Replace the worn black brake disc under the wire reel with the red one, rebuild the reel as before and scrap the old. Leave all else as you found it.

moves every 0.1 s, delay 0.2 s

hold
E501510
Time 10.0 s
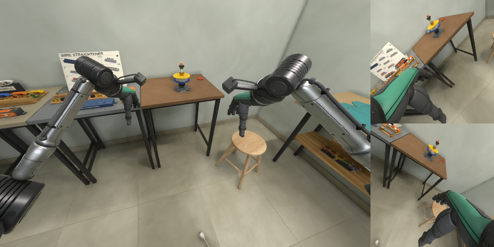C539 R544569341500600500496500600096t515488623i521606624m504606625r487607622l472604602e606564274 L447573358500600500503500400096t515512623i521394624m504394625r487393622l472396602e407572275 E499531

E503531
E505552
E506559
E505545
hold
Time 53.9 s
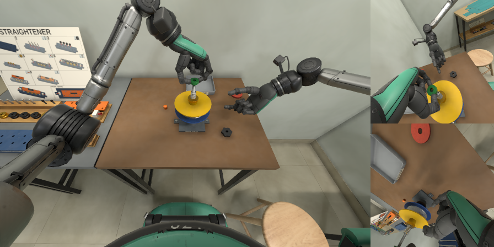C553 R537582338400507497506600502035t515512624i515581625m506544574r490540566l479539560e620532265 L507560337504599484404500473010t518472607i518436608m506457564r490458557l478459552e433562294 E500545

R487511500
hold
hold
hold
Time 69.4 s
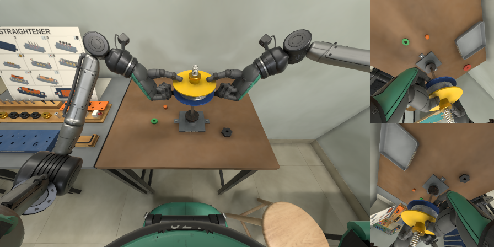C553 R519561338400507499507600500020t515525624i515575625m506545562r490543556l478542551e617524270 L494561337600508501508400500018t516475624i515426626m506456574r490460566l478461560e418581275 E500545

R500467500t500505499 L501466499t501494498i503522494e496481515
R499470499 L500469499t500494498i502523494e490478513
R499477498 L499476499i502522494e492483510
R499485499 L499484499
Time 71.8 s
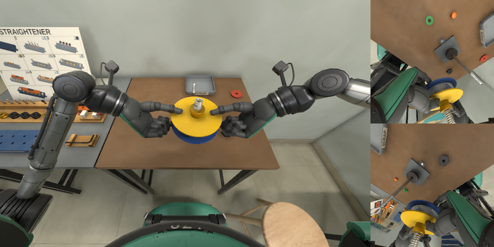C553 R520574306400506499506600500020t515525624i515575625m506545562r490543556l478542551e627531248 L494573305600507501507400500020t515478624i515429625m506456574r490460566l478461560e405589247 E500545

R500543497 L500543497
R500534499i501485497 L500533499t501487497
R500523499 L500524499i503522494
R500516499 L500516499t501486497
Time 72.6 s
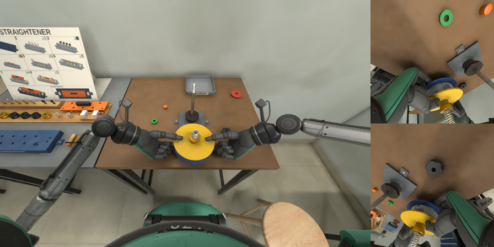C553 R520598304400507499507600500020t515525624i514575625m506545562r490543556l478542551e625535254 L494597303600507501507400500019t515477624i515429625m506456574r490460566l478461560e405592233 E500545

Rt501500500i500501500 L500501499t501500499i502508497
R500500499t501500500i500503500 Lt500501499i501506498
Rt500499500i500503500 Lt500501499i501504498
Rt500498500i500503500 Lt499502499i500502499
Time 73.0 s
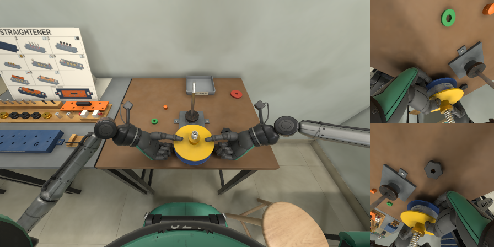C553 R520599304400507499507600500022t515523624i514576625m506545562r490543556l478542551e625535254 L494599304600507501507400500022t516480624i516430625m506456574r490460566l478461560e405592233 E500545

R500500500t500493500i500505500m500499502r500499501l500499501 Lt500503500i500499500
Rt500490500m500499506r500499502 Lt499505501i499498500
Rt500492500i501502500r500498506l501498505 Lt499505501i499497500
Rt500496500m500500506r500499504l501499504 Lt500504501i499497501
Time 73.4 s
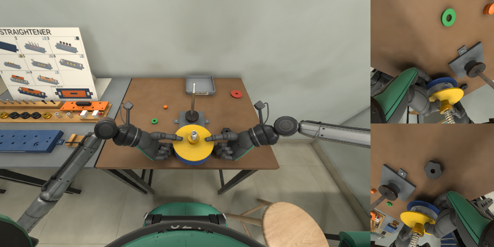C553 R520599304400507499507600500031t515516624i514581625m506544565r490542557l478541552e625535254 L494598304600507501507400500027t515484624i516427624m506456574r490460566l478461560e405592233 E500545

Rm500500506r500499507l501499506 Li499495501
Li499495501
Rm500500503r500499503l501499503 Li500496500
Rr500500502 Li500497500
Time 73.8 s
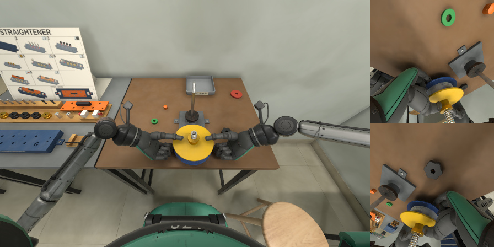C553 R520599304400507499507600500035t515512624i515581625m506544573r490540564l479539558e625535254 L494598303600507501507400500034t515488625i515421626m506456574r490460566l478461560e405592233 E500545

Rr500500501l500500501
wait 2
R508499500 L493499500
R516499500 L486499500
R524497500 L479498500
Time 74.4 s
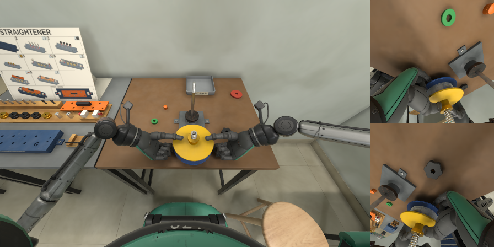C553 R520599304400507499507600500035t515512624i515581625m506544574r490540566l479539560e625535254 L494598303600507501507400500035t515488625i515419626m506456574r490460566l478461560e404592233 E500545

R528492499 L475496500
R527482500 L475488500
R522474502502499500500t500498500i500503500 L478479501
R515475507507495498500t500495500i500505500 L480470505500500502500
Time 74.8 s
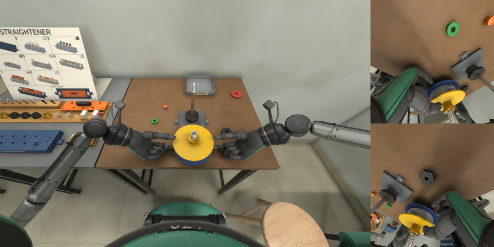C553 R530597304400507499507600500035t515512624i515581625m506544574r490540566l479539560e628535244 L485597303600507501507400500035t515488625i515419626m506456574r490460566l478461560e399589230 E500545

R510481513512490495500 L480465511500500505500
R504489520517485493500 L481463521500501508500
R500495524522481492500i500501500 L481465530500501511500
R498497529528476490500 L481465535500500513500
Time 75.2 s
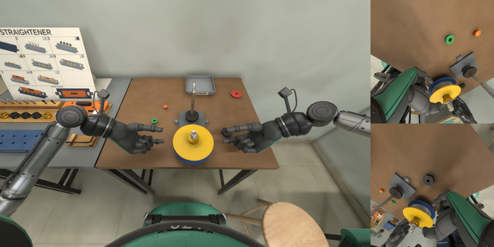C553 R536588308401512491511599512042t515508624i515585625m506544574r490540566l479539560e628533243 L477585306599512501512401500035t515488625i515419626m506456574r490460566l478461560e395584238 E500545

R497497533532473488500e491492533 L481464537500500514500
R496497534534471487500e489490532 L482465535500500514500e495464550
R496497533535471487500e489491529 L483468532501500513500e491456542
R496497533535471487500 L487476524501499510500e490461527
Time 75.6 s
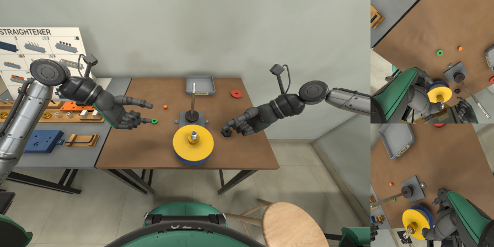C553 R535587319412535467512583554043t515507624i515586625m506544574r490540566l479539560e624531256 L469572320595530500530405501035t515488625i515419626m506456574r490460566l478461560e393573259 E500545

R496496532535472487500 L492483516501499506500e494472516
R496496531536472487500 L496492507500500503500e497486507
R496497529535472488500
R496498526531474489500
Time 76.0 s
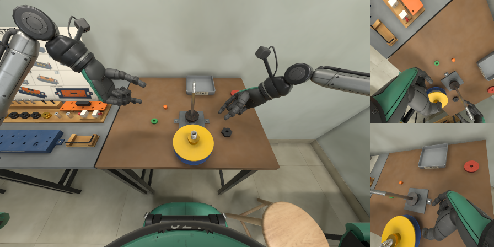C553 R534587332437567461494546589043t515507624i515586625m506544574r490540566l479539560e620528265 L464564329591542501542409501035t515488625i515419626m506456574r490460566l478461560e390561267 E500545

R495499522527478490500
R485502514522482492500
R473505507517487494500
R461509498510493497500e485497520
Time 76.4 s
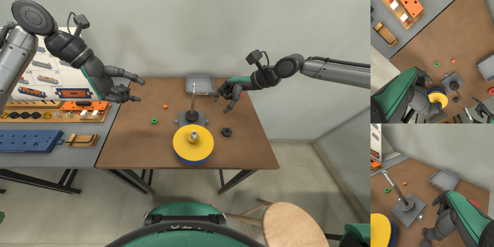C553 R533587343461589476465510593043t515507624i515586625m506544574r490540566l479539560e617528270 L464564329591543501543409501035t515488625i515419626m506456574r490460566l478461560e390560267 E500545

R456510492504497499500e483496522
R458508489
R464506488
R472502490500501500500
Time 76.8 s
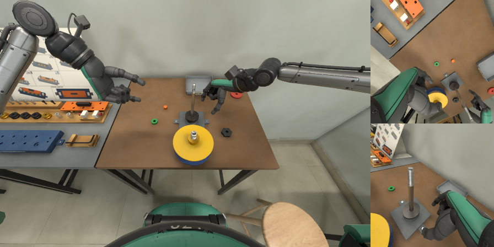C553 R518591342466593483456500590043t515507624i515586625m506544574r490540566l479539560e610527279 L464564329591543501543409500035t515488625i515419626m506456574r490460566l478461560e390561267 E500545

R480501491
R489499495
R496499497
hold
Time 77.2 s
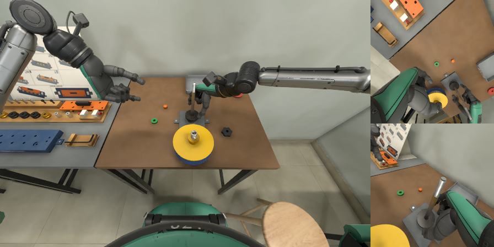C553 R507592338466593484457500590043t515507624i515586625m506544574r490540566l479539560e606527283 L464563329591542501542409500035t515488625i515419626m506456574r490460566l478461560e390560267 E500545

hold
R501504500
R500508500
R500512500
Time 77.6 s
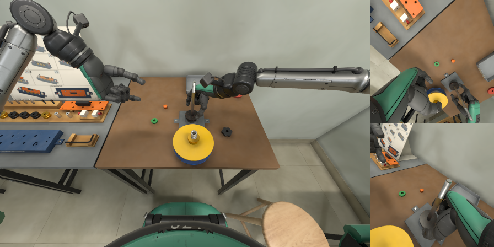C553 R507592338466593484457500590043t515507624i515586625m506544574r490540566l479539560e606528283 L464563329591542501542409500035t515488625i515419626m506456574r490460566l478461560e390560267 E500545

R500513501
R501512500
R501509500e497501502
R500505500
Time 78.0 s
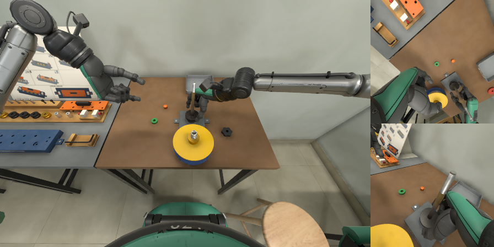C553 R507597338466593484457500590043t515507624i515586625m506544574r490540566l479539560e605530283 L464563329591542501542409500035t515488625i515419626m506456574r490460566l478461560e390560267 E500545

hold
hold
Rt500504500i500497500
Rt500506500i500495500
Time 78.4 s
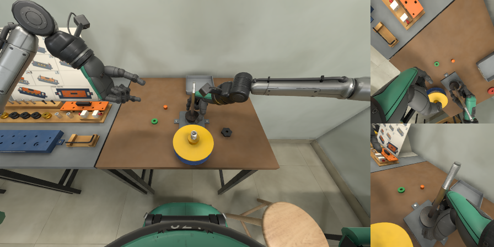C553 R507599338466593484457500590043t515507624i515586625m506544574r490540566l479539560e605530284 L464564329591542501542409500035t515488625i515419626m506456574r490460566l478461560e390561267 E500545

Ri500495500
Rt500504500i500495500
Rt500504500i500495500
Ri500495500
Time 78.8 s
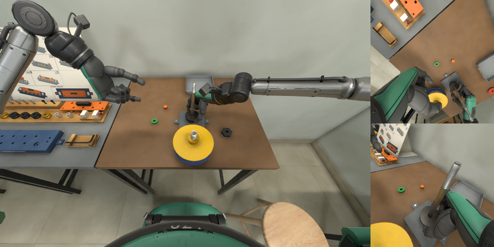C553 R507599338466593484457500590034t515513624i515580625m506544574r490540566l479539560e605530284 L464564329591542501542409500035t515488625i515419626m506456574r490460566l478461560e390561267 E500545

Rt500502500i500497500
Rt501505500i501495500m500500497r500500497l500500498
Rl501500497
Rt500506500i500494500m500500497r500500497
Ri500494499m500500497r500500497l501501497
Rm500500497
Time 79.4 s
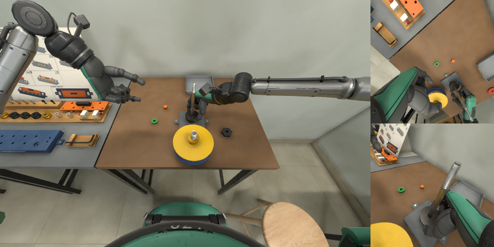C553 R507599338466593484457500590033t515513624i515578626m506544571r490540563l479539557e605530284 L464564329591542501542409500035t515488625i515419626m506456574r490460566l478461560e390561267 E500545

Rt500506499m500500497r500501498
Rr500501498l500501499
R500498500
R500494500
R500488500
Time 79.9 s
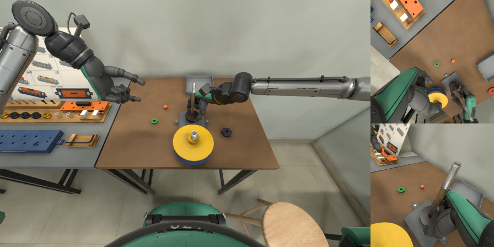C553 R507599338466593484457500590033t515513624i515578625m507544567r490541560l479540555e605530284 L464564329591542501542409500035t515488625i515419626m506456574r490460566l478461560e390561267 E500545

R500482499
R500474500
R500467500
R500464500
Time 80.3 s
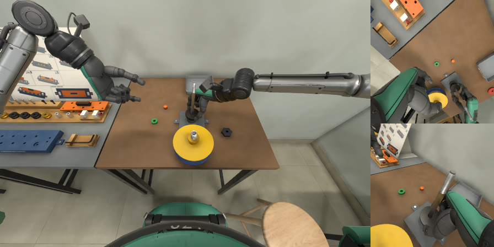C553 R507594338466593484457500590033t515514624i515578625m507544567r490541560l479541554e606528283 L464564329591542501542409500035t515488625i515419626m506456574r490460566l478461560e390561267 E500545

R500463500e502484496
R500463500e500484497
R500464500e501484496
R500464500
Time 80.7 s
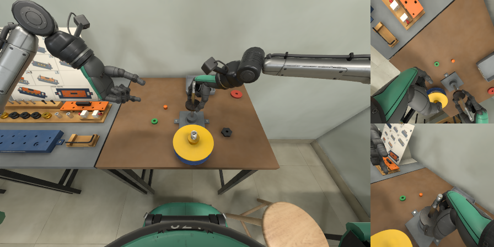C553 R507579338466593484457500590033t515514624i515578625m507544567r490541560l479541554e607522281 L464564329591542501542409500035t515488625i515419626m506456574r490460566l478461560e390561267 E500545

R500464500
R500464500
R500465500
R500472500
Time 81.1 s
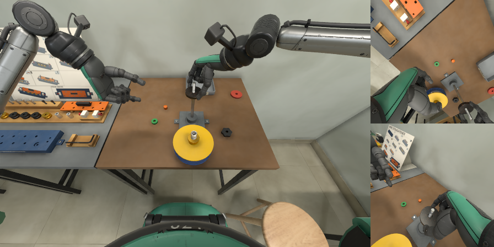C553 R507565338466593484457500590033t515514624i515578625m507544567r490541560l479541554e607517280 L464564329591542501542409500035t515488625i515419626m506456574r490460566l478461560e390561267 E500545

R500480500
R499489500
hold
R500499500
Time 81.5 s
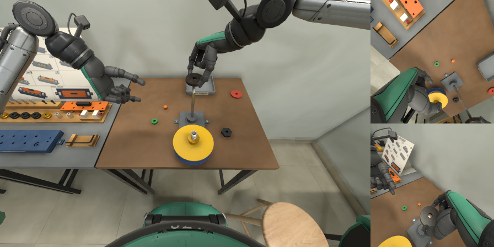C553 R507555338466593484457500590033t515514624i515578625m507544567r490541560l479541554e607515280 L464564329591542501542409500035t515488625i515419626m506456574r490460566l478461560e390561267 E500545

hold
R502500500
R507500501
R515501502
R529501504e514506485
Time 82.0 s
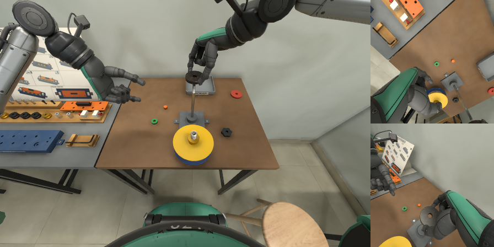C553 R507554338466593484457500590033t515514624i515578625m507544567r490541560l479541554e607515279 L464564329591542501542409500035t515488625i515419626m506456574r490460566l478461560e390561267 E500545

R541504505e519508479
R546510506e520511477
R543519506
R534531505
